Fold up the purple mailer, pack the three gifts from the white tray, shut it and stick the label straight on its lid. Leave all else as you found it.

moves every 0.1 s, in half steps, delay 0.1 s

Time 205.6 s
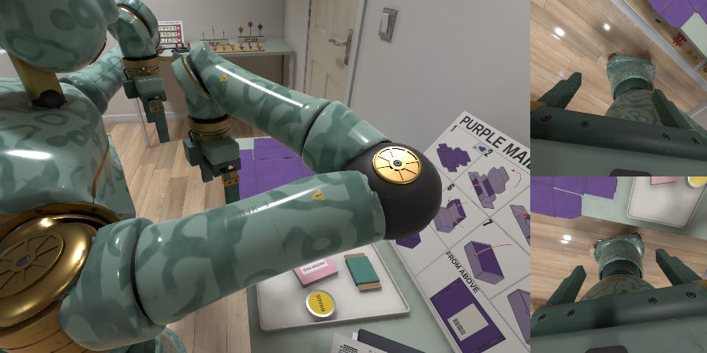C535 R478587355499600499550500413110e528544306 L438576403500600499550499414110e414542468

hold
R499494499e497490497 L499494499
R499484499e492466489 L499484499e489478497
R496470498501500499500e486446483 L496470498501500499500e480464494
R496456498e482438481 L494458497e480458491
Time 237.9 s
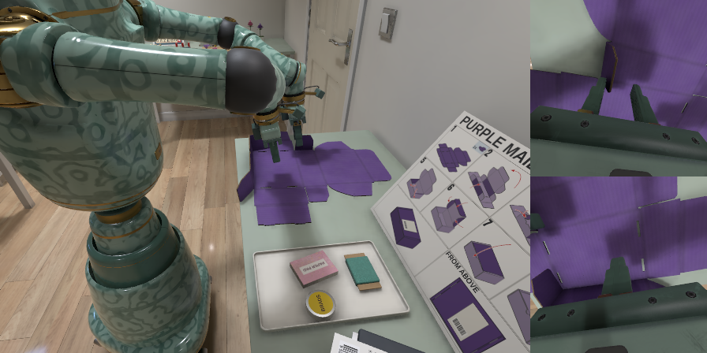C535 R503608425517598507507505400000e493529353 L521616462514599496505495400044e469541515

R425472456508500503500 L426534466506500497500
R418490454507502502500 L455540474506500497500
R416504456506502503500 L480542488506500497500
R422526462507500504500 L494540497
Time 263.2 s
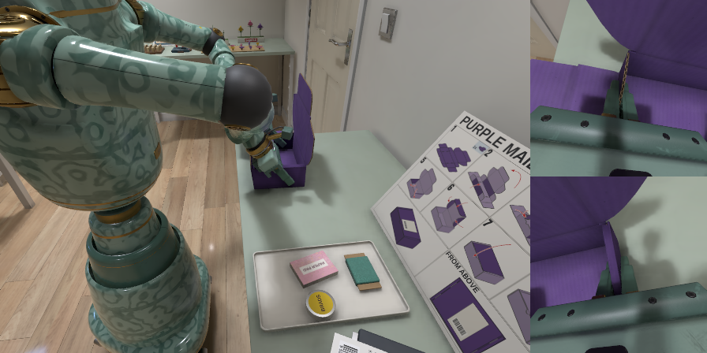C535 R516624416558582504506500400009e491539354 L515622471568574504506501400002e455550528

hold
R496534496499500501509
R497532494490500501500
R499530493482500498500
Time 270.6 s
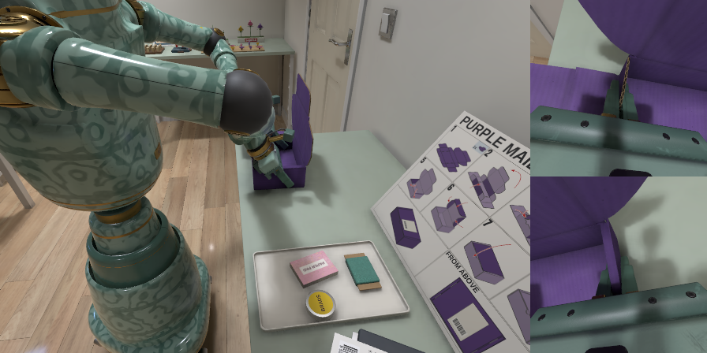C535 R516625416554584504507500400009e491540353 L517624470567575503504500400002e455550527

hold
R500528497
hold
R500528497497500491509
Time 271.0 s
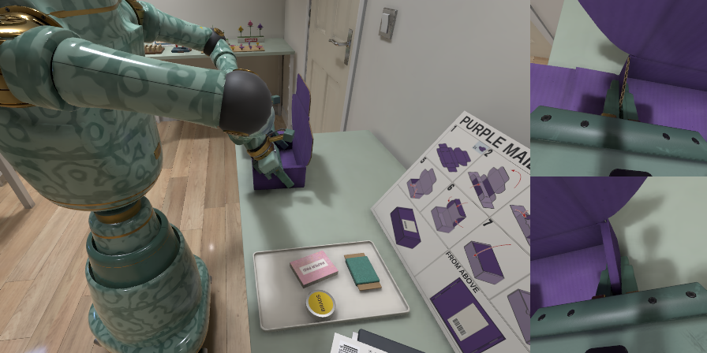C535 R516625416555584504507500400009e491540353 L517624470567575503504500400002e456550527

R500526494490500493500
R502522493483500491500
hold
R501522499
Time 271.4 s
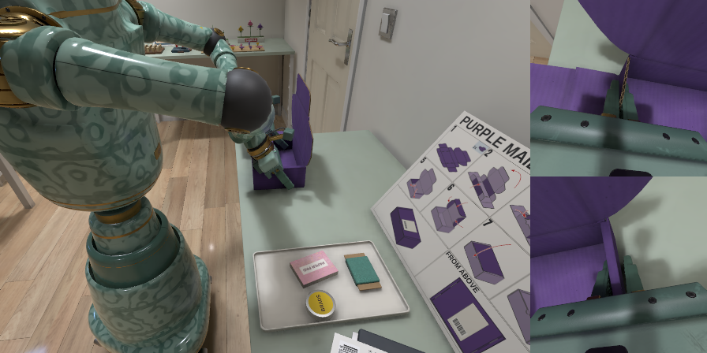C535 R516625415555584498507493401018e491540355 L517624470567575503504500400002e456550527

R501524499497502491500
hold
hold
R500516500507502493500
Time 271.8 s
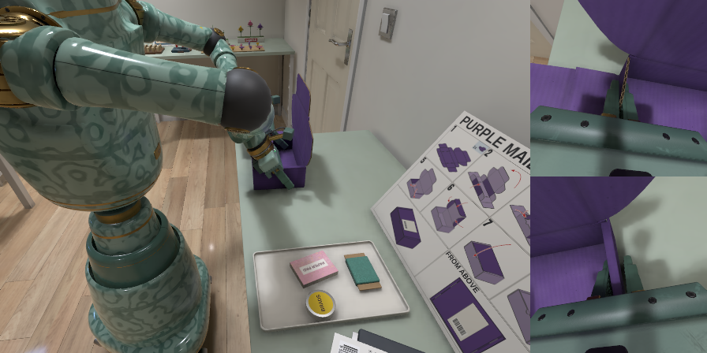C535 R516625415555584498508493401018e491540355 L517624470567575503504501400002e455550527

R500510503514502492500 L501502499499502499524
R501508501511502492500
Re499506501
hold
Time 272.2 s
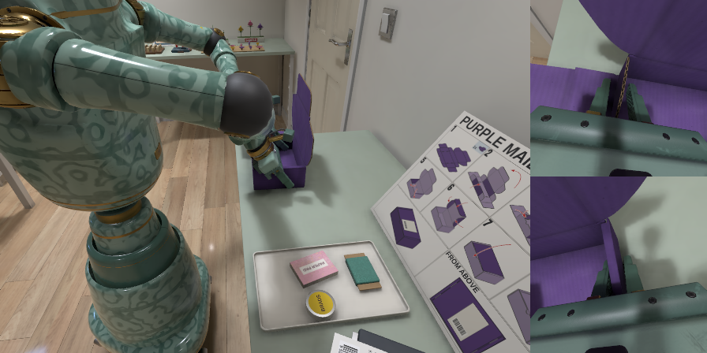C535 R516625416555583504507501400018e491540352 L517624470567574502504500400026e455550528

R500512497499500493490 L496498501
L470472501
L446440499499500501500e480474531
L446422502494500511500e479452536
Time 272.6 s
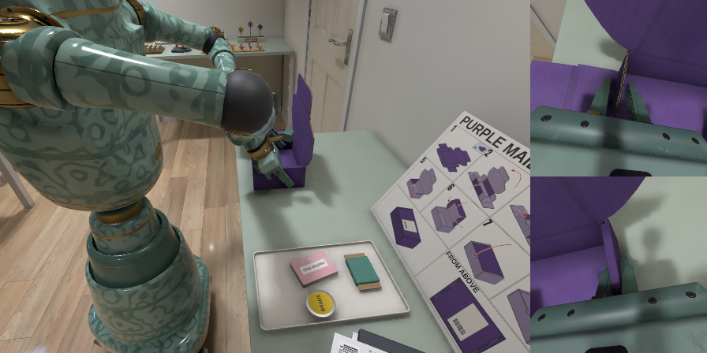C535 R516625416556583504507500400009e492540353 L512619470567574502503500400026e454550529

L459424509490502521500e474438542
L471440536487504527500
L479462565485504528500
L488486580485504528500
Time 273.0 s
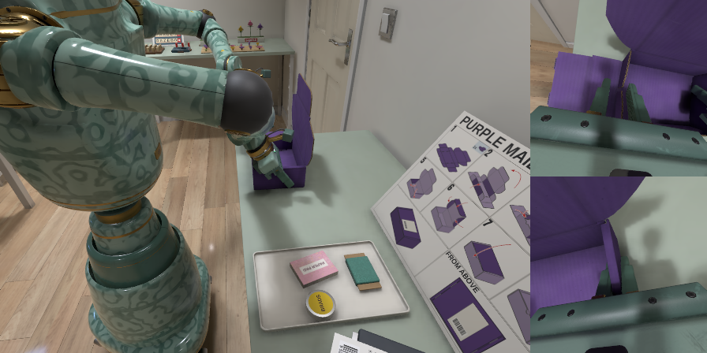C535 R516625416556583504507500400009e492540353 L503604478552585493502491400026e443535541

L497504589484504527474
L502514592484504527500
L501520591485504525500
L500532583485504525500
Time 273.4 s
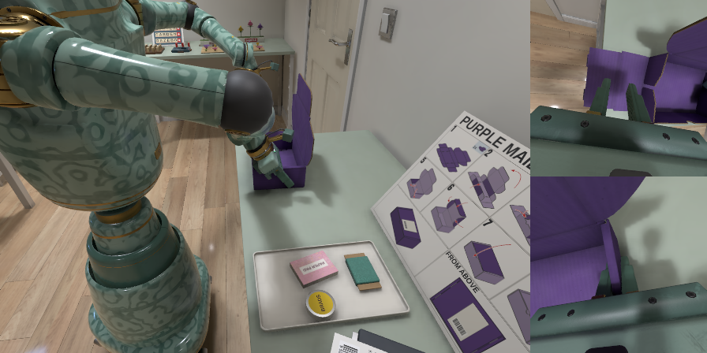C535 R516625416556583504507500400009e492540353 L502607497534592480502479402026e431530548

L498546576487504527500
L497562561487504527500
L496572542487506527500
L500562523487506527500
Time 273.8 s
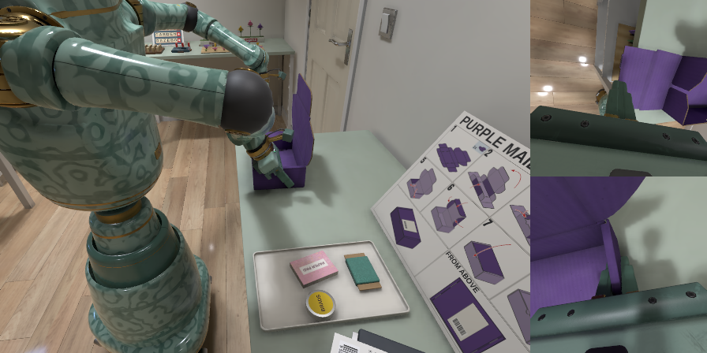C535 R516625416556583504507500400009e492540353 L502617510516594470504469405000e432533547

L501544507487504524500
L500522500491502514500
L499508499
hold
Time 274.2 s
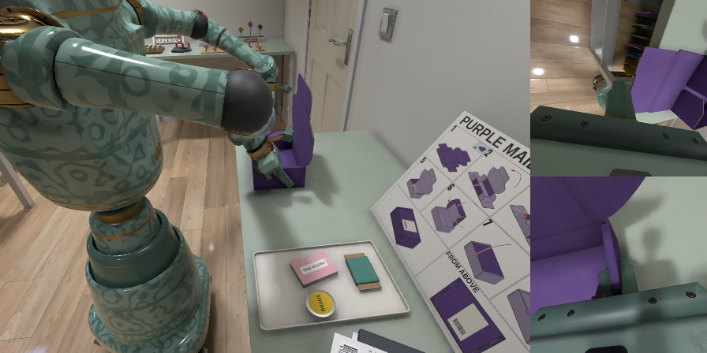C535 R516625416556583504507500400009e492540353 L502626512502592462506462408000e440538542

hold
hold
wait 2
L499500499
hold
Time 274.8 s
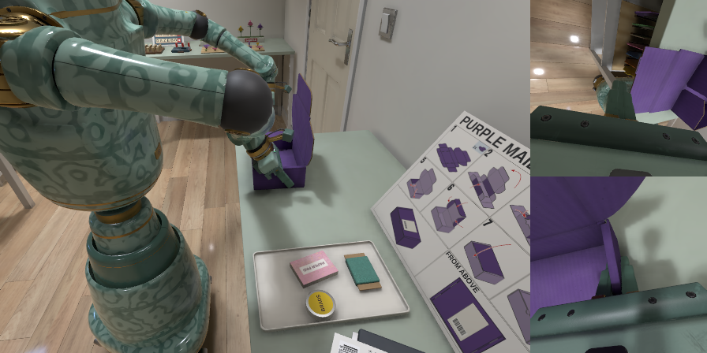C535 R516625416556583504507500400009e491540353 L502626512503593462506462408000e440538542

hold
hold
R500512497 L500520489500498500500e509502495
L500536477500496500500
L501524472
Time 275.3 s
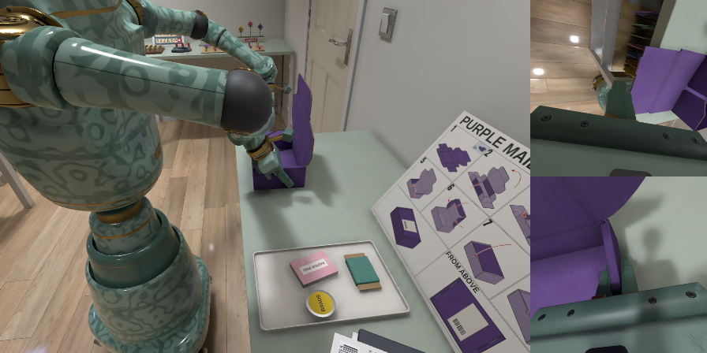C535 R516625416556583504507500400009e492540353 L501627511503593462506462408000e440539542

L502502470
L502480473
L503464477
L503454469494500500500
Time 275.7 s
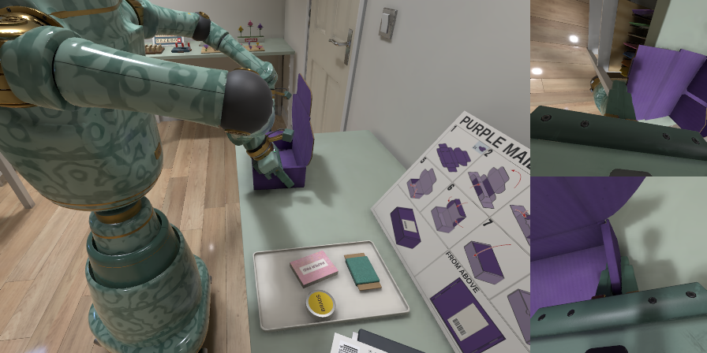C535 R516625416556583504507500400009e492540353 L501628505503593463508463407000e442538542

R501512499502500496500 L504452460492500500520
L502458465492500500500
L502462470492500500540
L503454469492498500500
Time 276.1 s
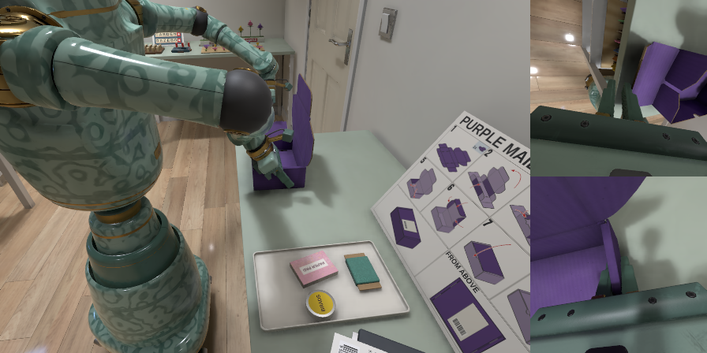C535 R516625415556583504506500400009e491540353 L502618499503591459507459409034e440535543

L505448453492500500515
L506452439492500500500
L509460431493498498500e516482493
L513470424497496491500
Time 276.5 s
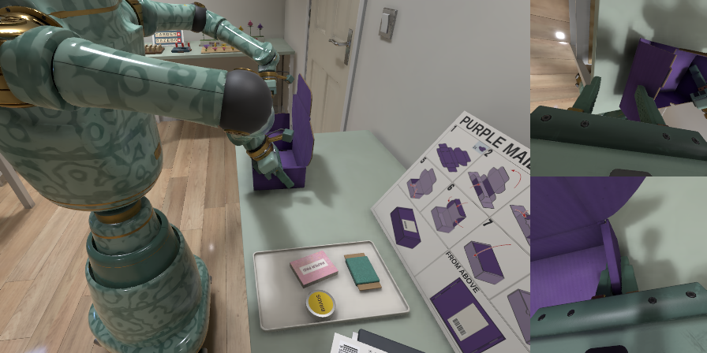C535 R516625415556583504506500400009e491540353 L503607488504589454508454412055e442531542

L517478420502492484500
L517492425505490482497
L517506434507492485500
L515520449513494488500
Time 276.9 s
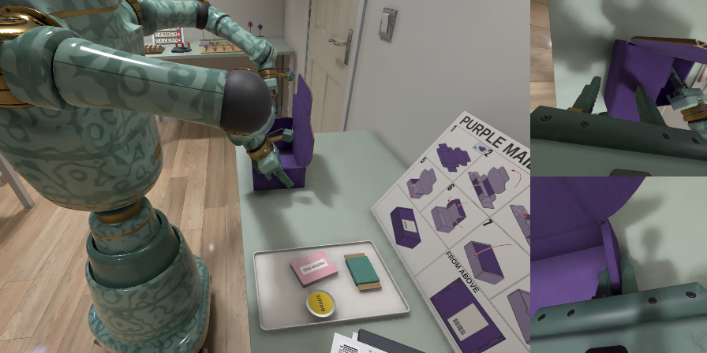C535 R516625415556583504506500400009e491540353 L506604472517589457508455411052e448530539

L515528464517494489500
L513532476520494489500
L513534488521496488500
L514532497526496486500
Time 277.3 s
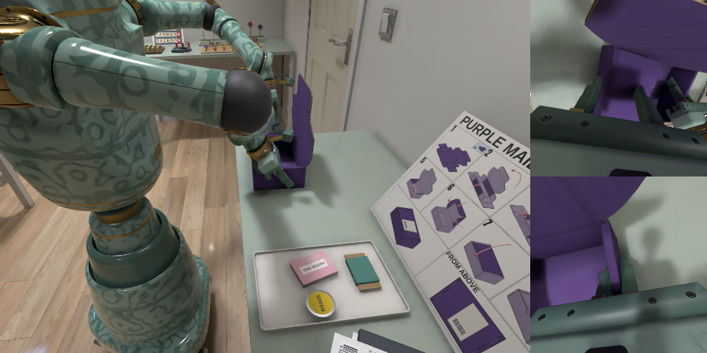C535 R516625415556583504506500400009e492540353 L509610465526592470508467406052e456531532

L514530503527496485497
L513528505530496482500e529510469
L511528506529496481497e529512467
L513526507526496481500
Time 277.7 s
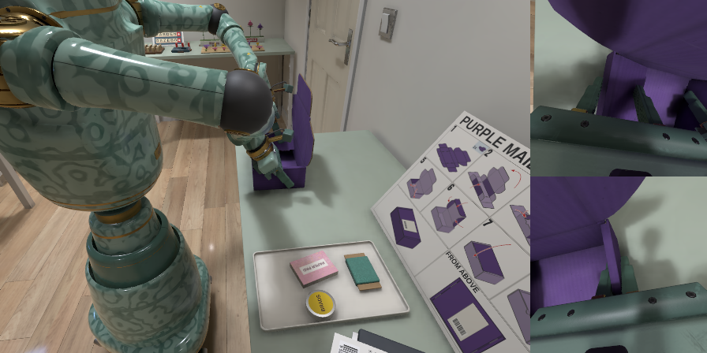C535 R516625415556583504506500400009e491540353 L512616465538592491508487401046e462533526

L513528510523498484496
L513530507516500490500
L511530506506500497485
L507520510
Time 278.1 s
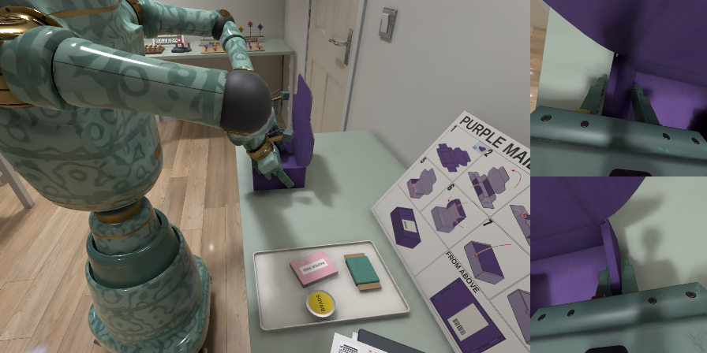C535 R516625415556583504506500400009e491540353 L514622467547588504508500400030e465538522

L504512513500500500490
L502510517501498501490
L501510516501498501490
L501510516503500500490
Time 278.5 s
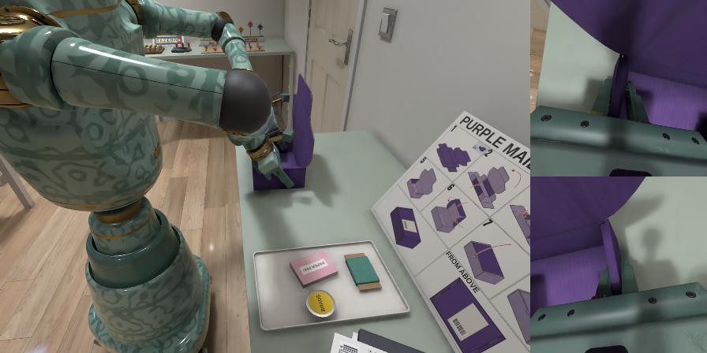C535 R516625415556583504506500400009e491540353 L514623468547588502508498400021e464538523

L503510514504500499492
L503508511506498500493
hold
hold
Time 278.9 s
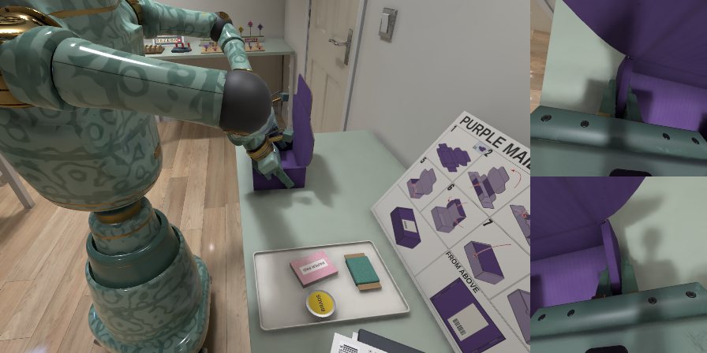C535 R516625415556583504506500400009e491540353 L514623469549587504508499400009e463538524

L501506507500500500497
hold
hold
L501514504502500490500
L501522501502500479500
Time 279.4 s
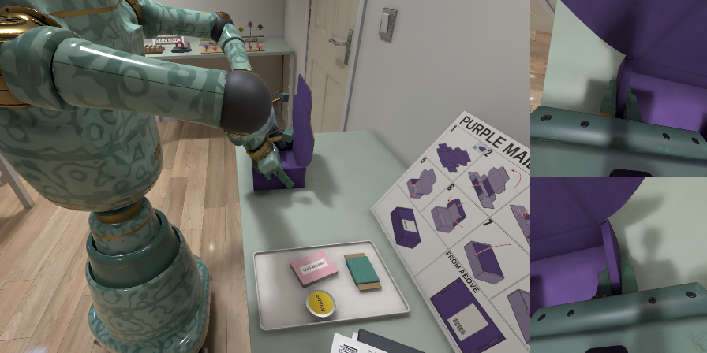C535 R516625415556583504506500400009e491540353 L514623469549587504508500400009e463538524

L499530501500500483507
L496540501
L496532501
hold
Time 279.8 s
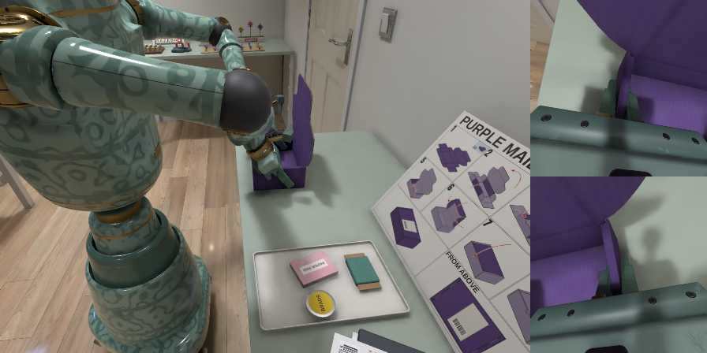C535 R516625415556583504506500400009e491540353 L515624469556582505508500400010e462542524

hold
L497526503500500497510
L497524506509500497509e509512486
L498522507517500498500
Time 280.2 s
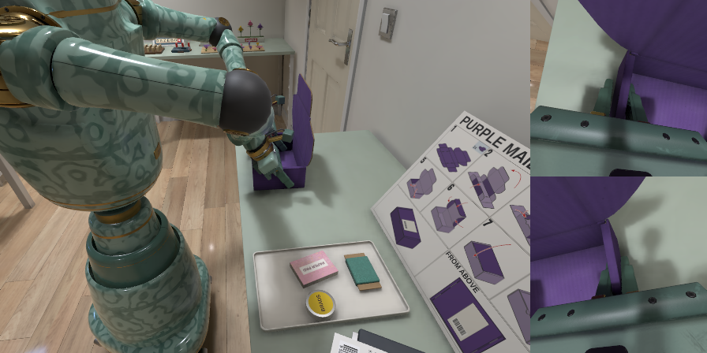C535 R516625415556583504506500400009e491540353 L515625469556583505508500400019e462542524

L498522504513498496500
hold
hold
R499498501502500496535 L497508500503498494526
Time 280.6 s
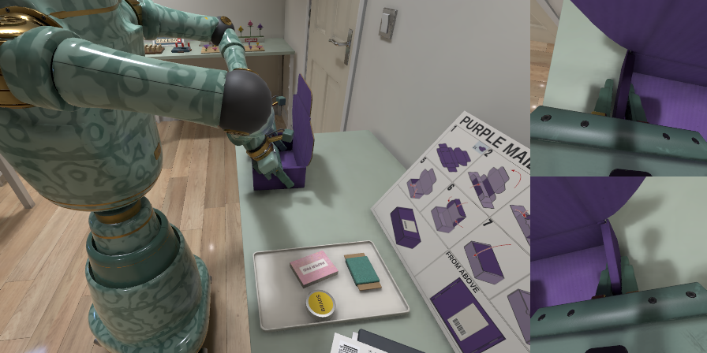C535 R516625415556583503506500400009e492540353 L515625470554583510508507401018e464541521

R496482501 L494492500
R490450501 L490462501
R483426500e506450492 L484430501
R482422498e506442494 L483414500
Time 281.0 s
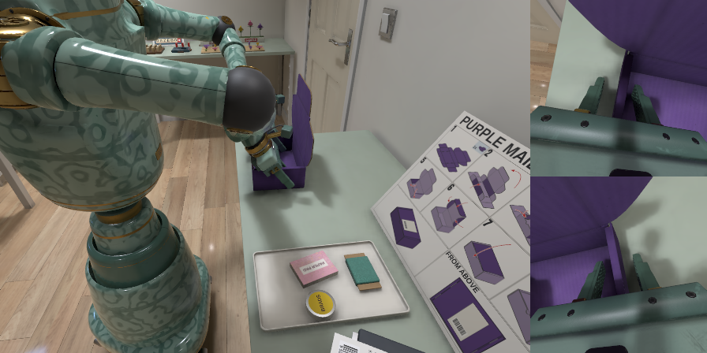C535 R515620415557582504506500400044e492537352 L513621470555583511508508401044e464540523

R485430493 L484420501501502499490
R489444463499500501500 L486440511503516503500e478454529
R490458432497498506500 L481458521504528507500
R483478413495494513500 L478466524505534509500
